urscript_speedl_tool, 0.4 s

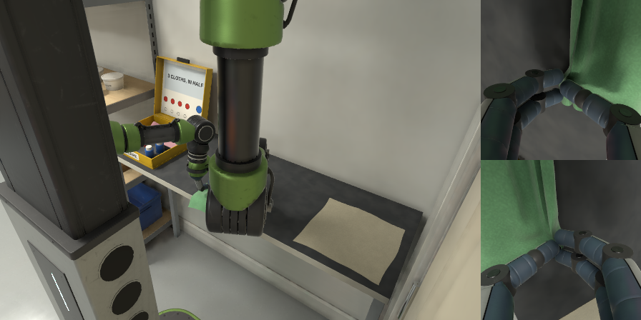R 65 689 797, 28 88 38, 52 -47 71, 0, tips 0 -10 143, 12 2 144, -12 0 145. L -89 690 912, 28 88 38, -52 47 -71, 0, tips 0 8 143, 12 -6 144, -12 -4 145. Base. Camera 718, 1 54 84, 100 -2 0

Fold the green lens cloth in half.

speedl(in_tool([0.001, 0.001, 0.001, 0.00, 0.00, 0.00]), a=5) # right
rq_move(255) # right
set_thumb([0.000, 0.000, 0.000]) # right
set_index([0.000, 0.000, 0.000]) # right
set_middle([0.000, 0.000, 0.000]) # right
speedl(in_tool([-0.001, -0.003, 0.003, 0.00, 0.00, 0.00]), a=5) # left
rq_move(255) # left
set_thumb([0.000, 0.000, 0.000]) # left
set_index([0.000, 0.000, 0.000]) # left
set_middle([0.000, 0.000, 0.000]) # left
set_base([0.000, 0.000, 0.000])
